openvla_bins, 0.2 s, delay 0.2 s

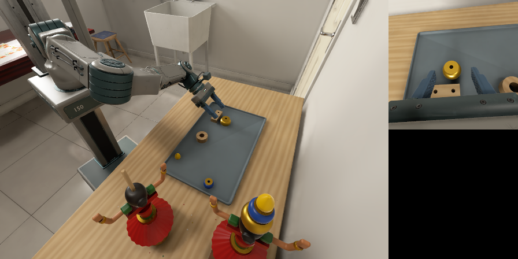R 105 -83 802, 69 69 20, -47 65 -60, 66. Base. Camera 596, -2 -70 -72

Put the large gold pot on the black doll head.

128 128 128 128 128 128 152 128 128 128
